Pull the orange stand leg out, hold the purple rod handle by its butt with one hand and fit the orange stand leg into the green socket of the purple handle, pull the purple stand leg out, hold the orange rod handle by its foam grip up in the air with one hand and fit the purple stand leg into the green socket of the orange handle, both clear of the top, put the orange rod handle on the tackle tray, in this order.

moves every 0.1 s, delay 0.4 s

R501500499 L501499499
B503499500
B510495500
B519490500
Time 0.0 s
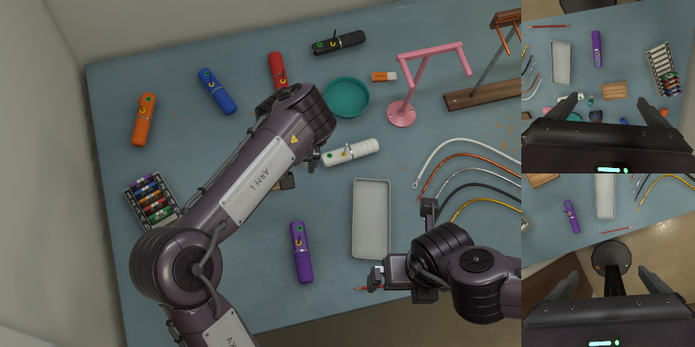C568 R563750306500600500600500501110e636657279 L511762363500600500400500499110e477681297

R503500502 B528485500
B536482499
B541479499
B544478500
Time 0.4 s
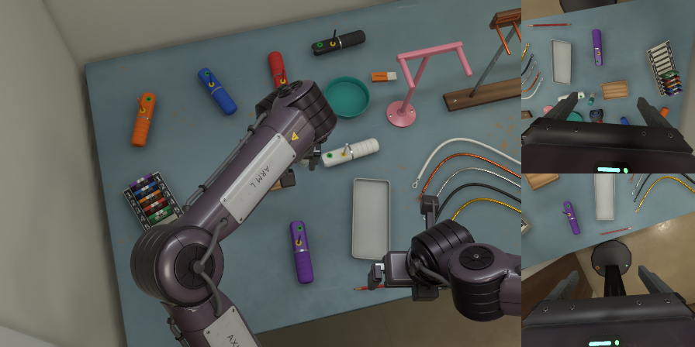C568 R564750308501600500600499501110e636657281 L512762366500600500400500499110e479681299

B544478500
B542478500
B538480500
B532484500
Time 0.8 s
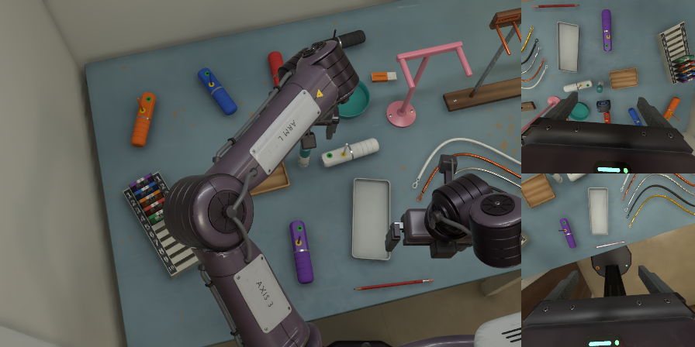C568 R573750326500600500600500501110e644657296 L521762384500600500400500499110e487681315

B525487499
B516492499
B507497500
hold
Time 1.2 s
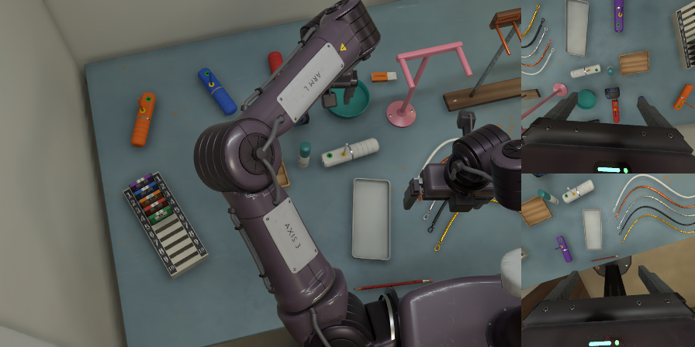C568 R582750344500600500600500501110e654657315 L530762402500600500400500499110e495681333

hold
hold
hold
hold
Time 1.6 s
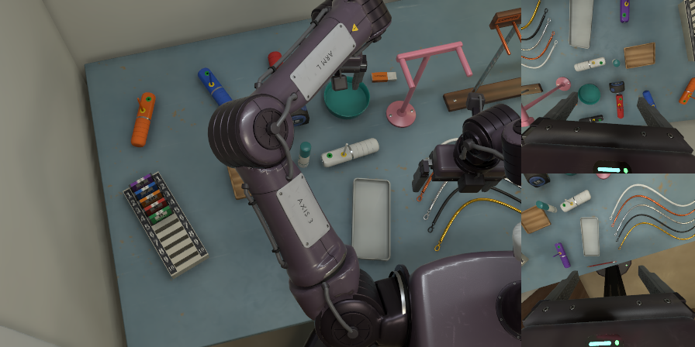C568 R586750350500600500600500501110e658657323 L534762408500600500400500499110e499680340

hold
hold
hold
hold
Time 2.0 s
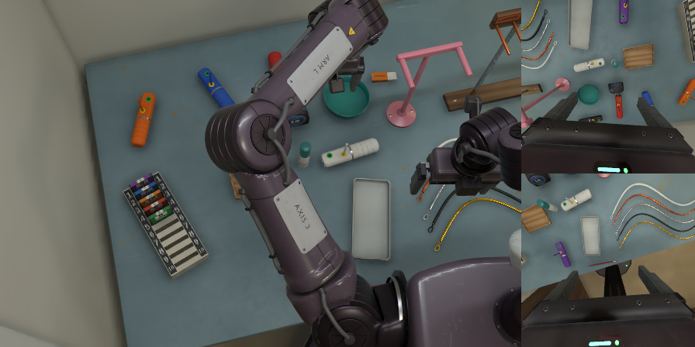C568 R585750349500600500600500501110e657657323 L533762407500600500400500499110e499681341

R502501499501504500460 L499501499499504500460
R504502499501509500460 L498503499498508500460
R506504499501516500460 L496506498497515500460
R507505498502524500500 L493508498496522500460
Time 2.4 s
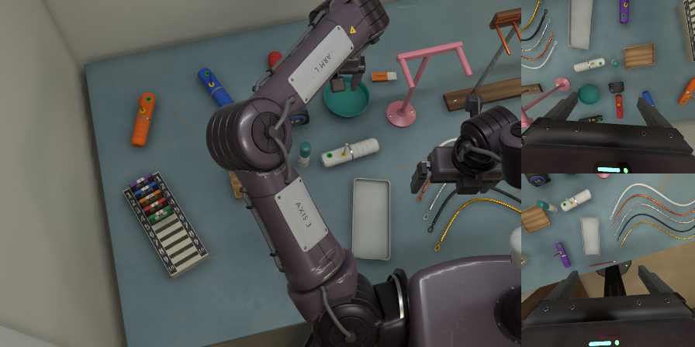C568 R585750349500600500600500501110e657657323 L533762407500600500400500499110e499681341

R509507497503531499500 L490510498495528501471
R510508497504535498460 L488512497494533501500e516498507
R511508497503537498460 L487514497494535502500e518497507
R512509497503538498466 L486513497494535503500
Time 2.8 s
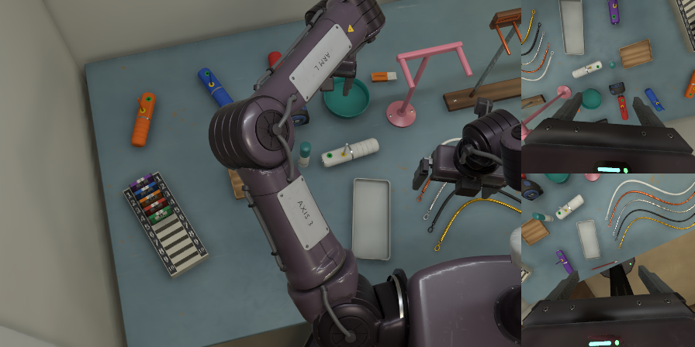C568 R587752349501600501598500482105e658657324 L531764407500600496401501517086e500681341

R512509497503538497500 L485513498495536504500
R511509497502538497500 L485514499495536504500
R511508496502537497500e495504508 L485514499496535505500
R511508495501537496500 L485513500497536506500
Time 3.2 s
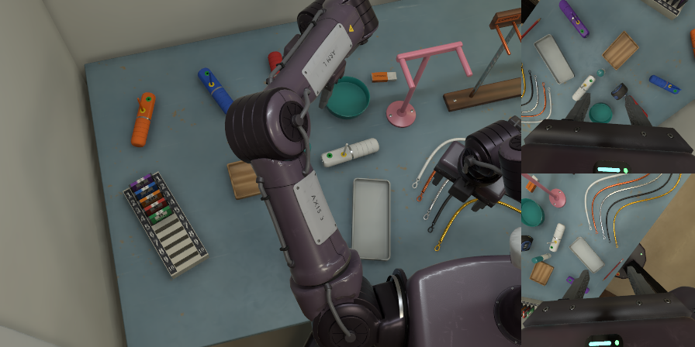C568 R591755349505600505574499433069e659659327 L525770406494599488422503563064e506680344

R511508494501538496500 L484513499497536507500e497508505
R511509495500538496500 L485513500498536507500e494508503
R511509495500538496500 L486513502499536507500e491505499
R511509495499538496500 L486512502500536507500e487505497
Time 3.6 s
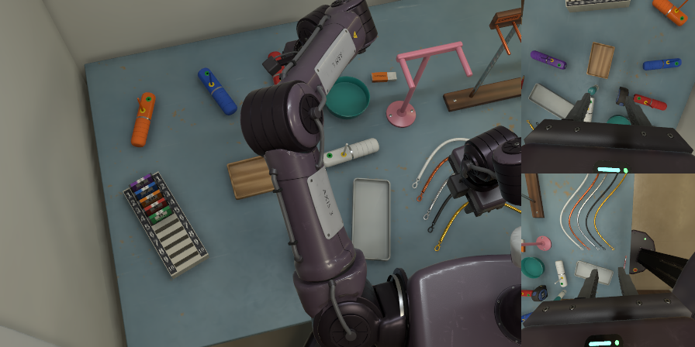C568 R596759348513599503525500403036e658661331 L518777407480597488467505594064e510680346

R510508495498538497500 L486513502501535507500e477511496
R510508497498538497500 L486513502502535506500e468518494
R509509501498537497500 L483512502502533506500e461523489
R508509505497537497500 L478510502503530505500e459525484
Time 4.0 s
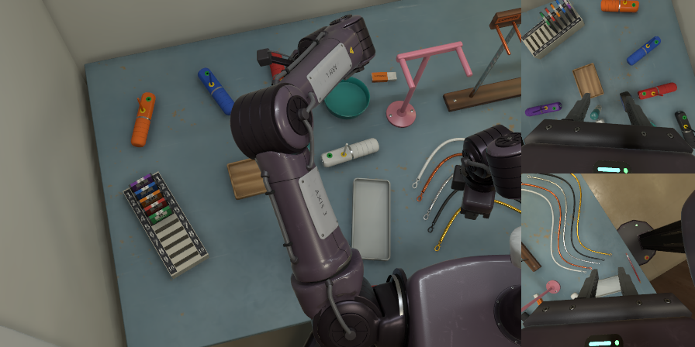C568 R600764346518598493467500406036e658665337 L511783407466594500522507597064e507683347

R508508510497538498500 L471509503503526504500e457526477
R508508514497538498500 L465508502503523503500e457529471
R509509515497538499500 L459506501503520503500e458533465
R508509516497537500500 L455505501503517503500e463536462
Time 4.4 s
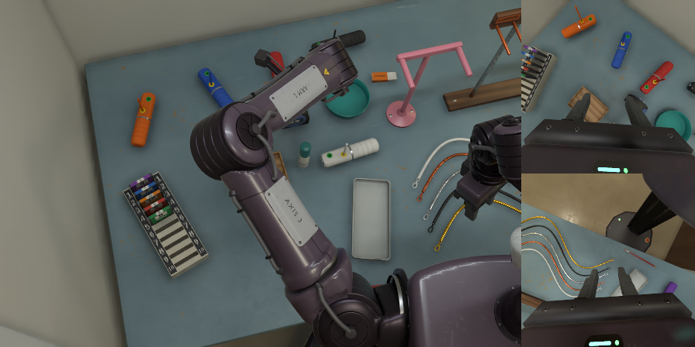C568 R604768346514597480420499440036e664672343 L504789409463591521567510574064e493689342

R508509517496537500500 L453505500502516502500e469537460
R508508518496538500500 L453505500502516502500e476534461
R507508519497538501500 L453504501503516502500e482530463
R507509519497537502500 L453504501503515502500
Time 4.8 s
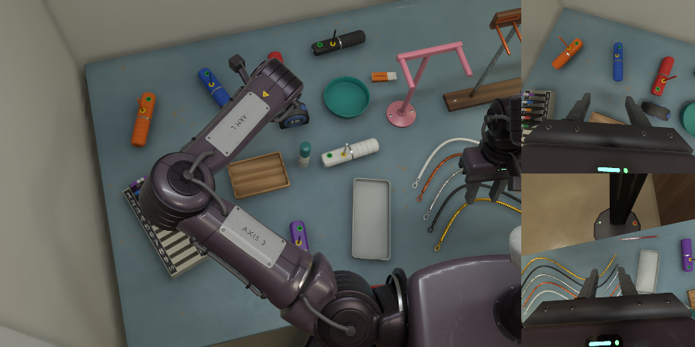C568 R607772353501595470400499495036e673681346 L486793410469588537587511548064e473702328

R507509519497537502500 L453504500503515502500
R508508520498538503500 L455504501503516501500
R508508521499538503500 L455505501503516501500
R508508521499538503500e522518484 L456506500504516501500
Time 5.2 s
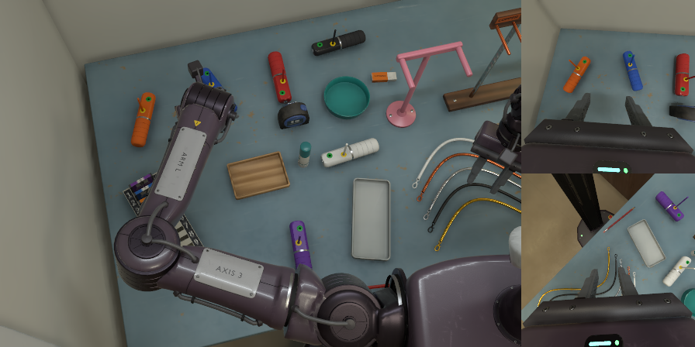C568 R610776362481593469414500551036e686691346 L465795411477586546596512527064e462717310

R508508521499537503500e519516484 L462510500503514501500
R508507520499535504500e516516485 L470513500502511501500
R507505518500530503500 L480514500502507501500
R507504513500523502500 L488514499501504501500
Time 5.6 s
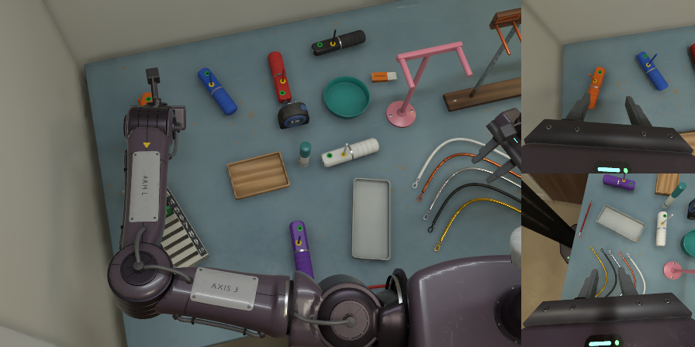C568 R613780371462591482457500590036e699702340 L444798411487583554599513504064e460722301

R505502508500515502500 L495511499
R503501504501508501500 L499508499
R501501501501503500500 L501505498
hold
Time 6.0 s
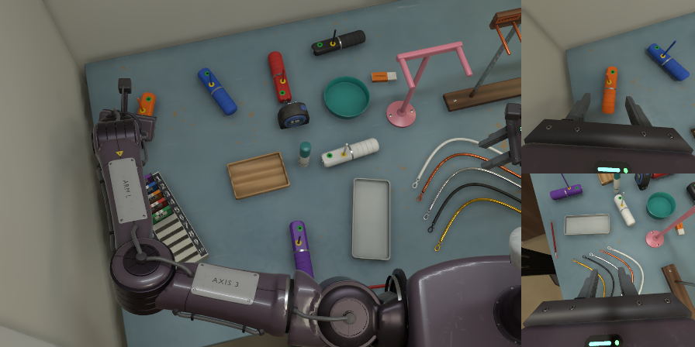C568 R616782380454589502506500600036e706708333 L432804411495582558598514489064e460723303

R501500499 L501500499
hold
hold
R501500499
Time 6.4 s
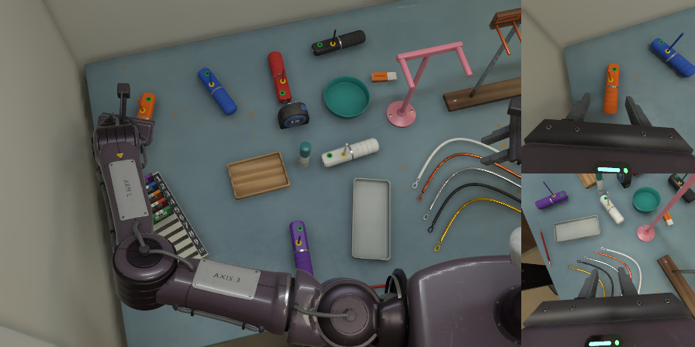C568 R616783382454588508517500599036e708710332 L431808411495581558598514488064e460723305

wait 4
R502499498 L502498498
R502499497 L502497498
hold
L501498498
hold
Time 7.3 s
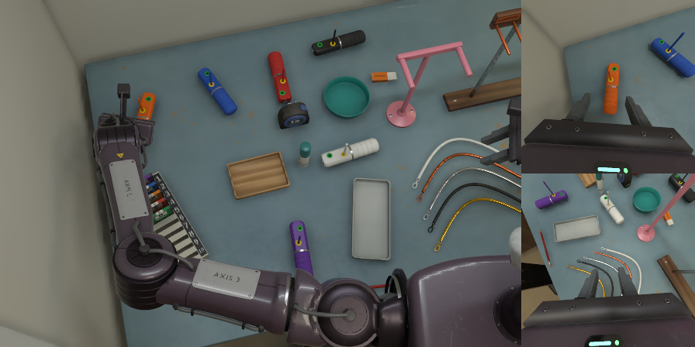C568 R616784382454588508517500599036e708710332 L430808411495581558598514489064e460723305

hold
L500504500500501499496
L500511502
L501519505500501497500
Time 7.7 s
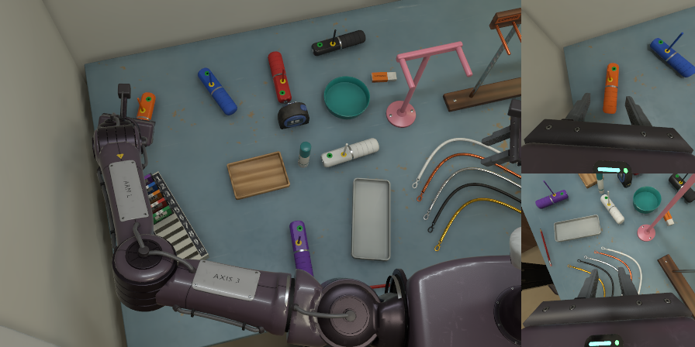C568 R617783382454588508517500599036e708711331 L431808411495581558598514489064e460723304

L501524508500501495500
L502525510500501494500
L503524510500500493500
L504519508500500494500
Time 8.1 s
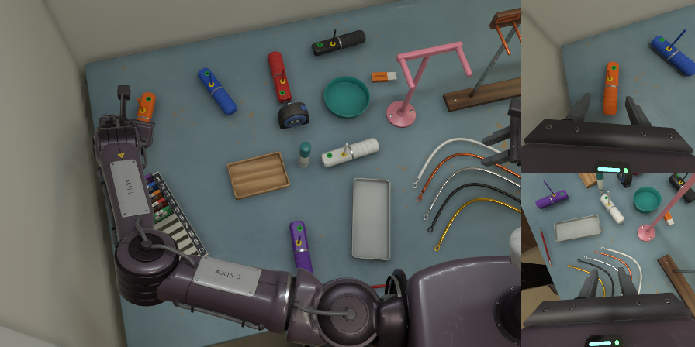C568 R617783382454588508517500599036e708711331 L430812412497582558598512488063e461724307

L504513506500500496500
L503506504500500498500
L502503502500500500460
L501501501500500500460
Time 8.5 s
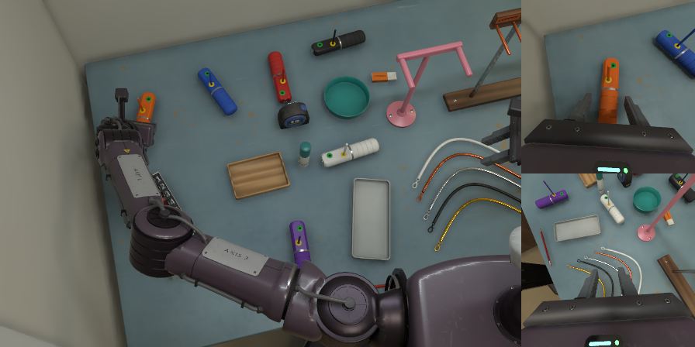C568 R617784382454588508517500599036e708711331 L431824417506582557599502486060e464728318

L500501499500500500460
hold
L501499499500500500460
L502498499500500500466
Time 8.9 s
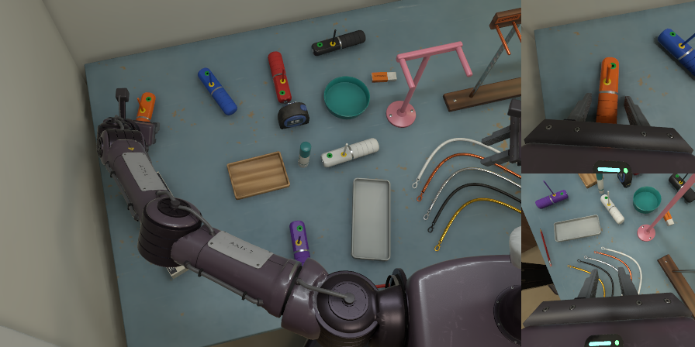C568 R617783382454588508517500599036e708711331 L432827419508582557599499486060e467732323

hold
hold
hold
hold
